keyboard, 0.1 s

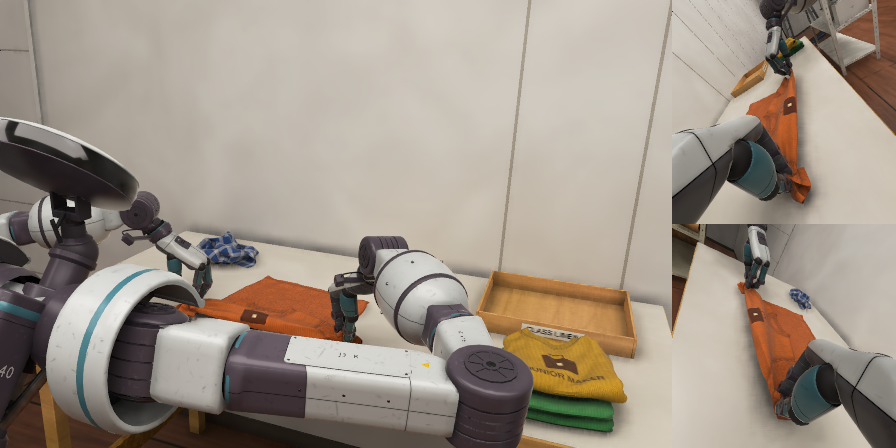R 37 642 1242, 1 100 0, -44 0 90, 0, tips 20 48 154, 30 64 155, 6 57 153. L -352 642 1415, 0 100 6, -100 0 4, 0, tips 19 -47 154, 28 -65 156, 6 -63 154. Base. Camera 1487, 1 30 96, 100 -3 0

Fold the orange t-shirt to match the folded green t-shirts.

R> s1 thumb -1 -7 2 index 0 6 2 middle -1 6 1 L> a1 thumb -1 7 3 index 1 -7 3 middle 0 -6 1
